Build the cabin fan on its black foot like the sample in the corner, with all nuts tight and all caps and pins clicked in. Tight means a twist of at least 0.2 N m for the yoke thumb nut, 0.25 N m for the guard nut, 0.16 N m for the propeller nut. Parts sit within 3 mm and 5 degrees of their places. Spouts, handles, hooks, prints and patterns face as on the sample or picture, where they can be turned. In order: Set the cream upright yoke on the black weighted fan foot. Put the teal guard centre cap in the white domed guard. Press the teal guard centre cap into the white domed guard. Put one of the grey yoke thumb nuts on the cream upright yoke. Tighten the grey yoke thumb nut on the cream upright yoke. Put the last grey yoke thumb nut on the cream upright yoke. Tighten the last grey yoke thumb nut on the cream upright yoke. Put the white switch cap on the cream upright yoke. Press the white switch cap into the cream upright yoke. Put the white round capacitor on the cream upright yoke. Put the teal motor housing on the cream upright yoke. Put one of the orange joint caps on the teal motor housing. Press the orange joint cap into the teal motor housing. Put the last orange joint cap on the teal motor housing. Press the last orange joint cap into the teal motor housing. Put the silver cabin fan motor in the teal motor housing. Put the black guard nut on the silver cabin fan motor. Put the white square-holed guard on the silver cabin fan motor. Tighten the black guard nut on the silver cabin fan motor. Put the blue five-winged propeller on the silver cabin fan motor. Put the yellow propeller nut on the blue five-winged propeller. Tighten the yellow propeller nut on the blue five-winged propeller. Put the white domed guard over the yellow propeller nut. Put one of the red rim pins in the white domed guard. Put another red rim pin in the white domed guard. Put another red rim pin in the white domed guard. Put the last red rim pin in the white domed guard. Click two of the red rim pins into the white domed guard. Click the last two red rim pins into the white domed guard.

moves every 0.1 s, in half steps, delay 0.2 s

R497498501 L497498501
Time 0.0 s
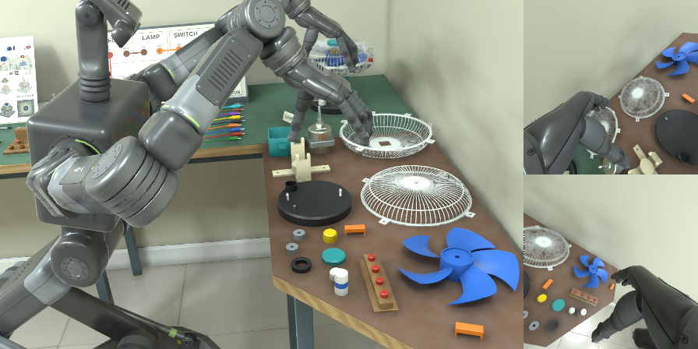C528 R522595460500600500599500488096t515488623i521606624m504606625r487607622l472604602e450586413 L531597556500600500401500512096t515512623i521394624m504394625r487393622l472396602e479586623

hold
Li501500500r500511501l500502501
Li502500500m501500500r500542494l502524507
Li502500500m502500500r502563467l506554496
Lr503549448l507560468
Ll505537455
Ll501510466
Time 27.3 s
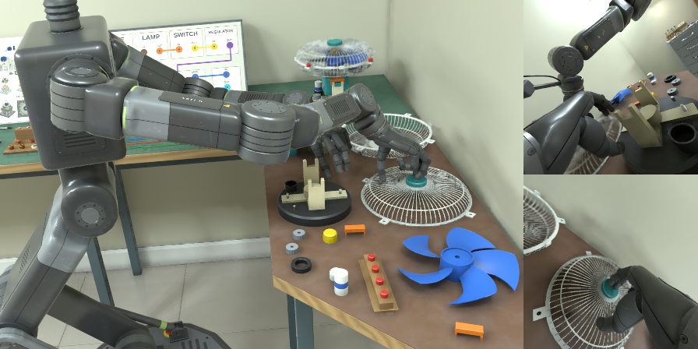C528 R571656532505600501600495502063t515507625i523585625m506585624r490541566l479539559e496596469 L534654538526579444466562571058t515490625i524416626m506417626r490460566l479461560e446630615

R496532498t500504500i500496500m501496501 Lt500495500i500505500m500505500
R496520498t500510500i500495500m501490501 Lt500490500i500510500m500511500
R495504497t500511500i500495500m501494501 Lt500489500i500512500m500512500
R492484494498502510500t500504500i500495500 Lt500490500i500505500m500506500
R483470481499508506500t500503500i500495500m500495500 Lt500497500i500505500m500504500
R473464454501514503500i500495500m500495500 L496496500i500501500m500501500
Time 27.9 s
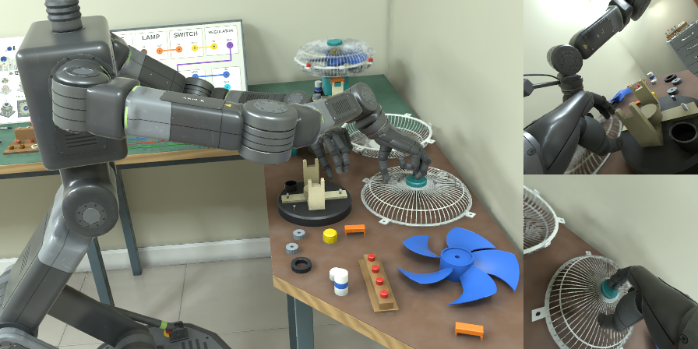C528 R571656532502600500600498502050t515517625i524581625m507582625r490541566l479539559e496595469 L535655539526579444466562571037t515480625i524427626m506428626r490460566l479461560e446630615

R459472432501520503500t501503499i500499500m500498499 L494500499t500494499i499505499m500505499l500500499
R446486417499524502500t500501500i500499500m500498500 L496504498t500498500i500502500m500501500l501500500
R435496418499526502500t500502500i500498500m500498500 L498506499i500501500l500500501
R426504423499528502500t500506499i500496499m500496499r500500499l500500499 L500504500l500500501
R418508430500528500500t500499500i500499500m500499500r500500501l500499500 L499504502
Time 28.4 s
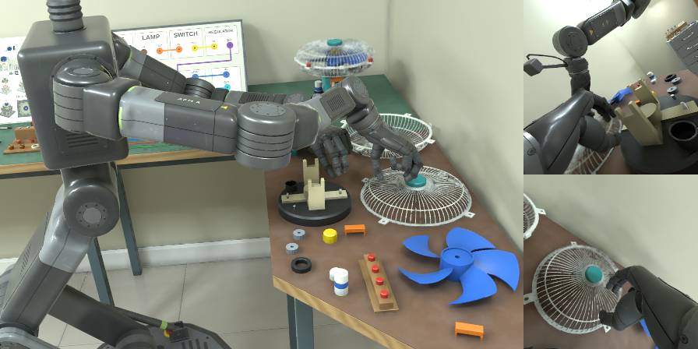C528 R561650517500600500599499486042t515519624i524576625m507576625r490541566l479539559e493592451 L534655538526579444466562571028t515475624i524431625m506432625r490460566l479461559e446631615

R411512440500526500500 L497504501
R403518447499528502500l500500501 L497504501
R401520457499528502500 L497504501
R399522470499526502500
R397524480499526502500
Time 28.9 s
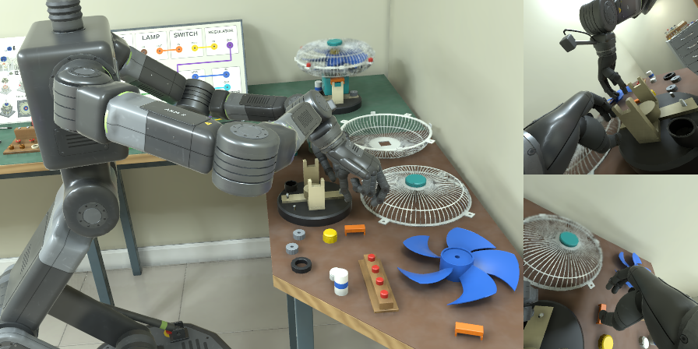C528 R538654501501600500592500462041t515519624i524575625m507575625r490541566l478539560e485594436 L535657538526579444466562571030t515476625i524431625m506431626r490460566l479461560e446631614

R399526490499526502500
R408528498499524502500
R427526505499520502500e507518519
R451524506499514502500e510506520
R475516506497508501500e509500513
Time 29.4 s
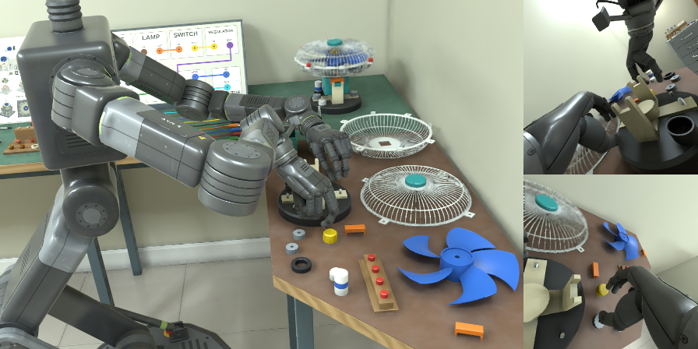C528 R513660497500600500581500442042t515518624i524575625m507575625r490541567l478539560e483600435 L535657538526579444466562571030t515476625i524431625m506431626r490460566l479461560e446632614

R489506504
R495500502500500500500
hold
hold
R499498502
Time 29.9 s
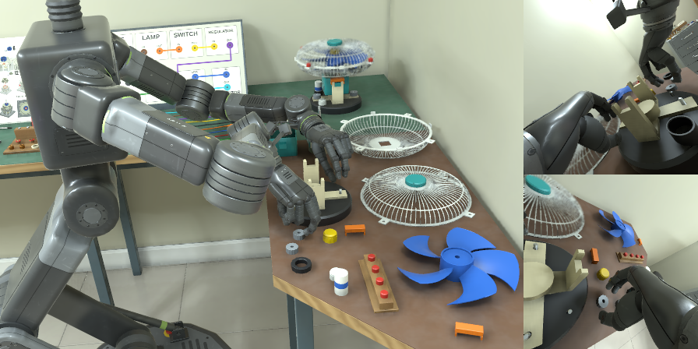C528 R509663498500600500578500438042t515518624i524575625m507575625r490541567l478539560e484600437 L535657538526579444466562571030t515476625i524431625m506431626r490460566l479461560e446631614

hold
hold
R501498503
hold
hold
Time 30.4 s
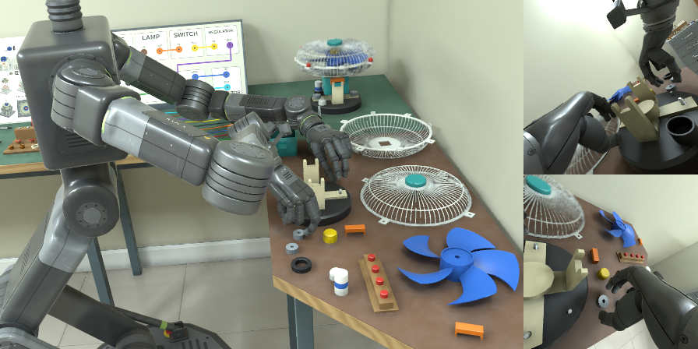C528 R509664498500600500579500438042t515518624i524575625m507575625r490541567l478539560e484600437 L535657538526579444466562571030t515476625i524431625m506431626r490460566l479461560e446631614

hold
R497506501t500506500i500495500m500495500
R497516501e504498506
R497522501500502500500t500505500i500495500m500495500e506494507
R500518500t500505500i500495500m500495500e506494507
R497510501t500504500i500495500m500495500
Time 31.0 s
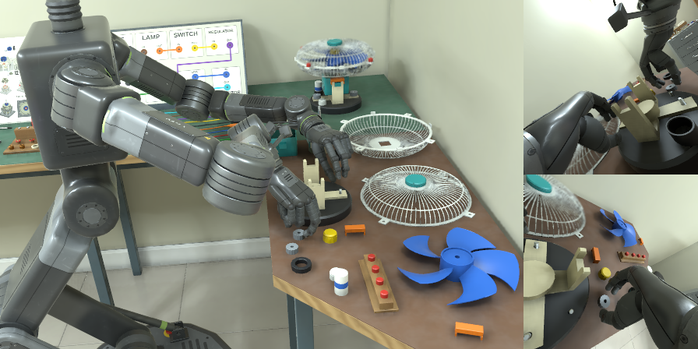C528 R509666498500600500578500438032t515523624i524571625m507570625r490541567l478539560e485599438 L535657538526579444466562571030t515476625i524431625m506431626r490460566l479461560e446631614

Rt500504500i500495500m500495500
Rt500505500i500495500m500495500
Rt500505500i500495500m500495500
Rt500500499i500495500m499500500
Rt500505498i500498499m500498499r500500499l501500499
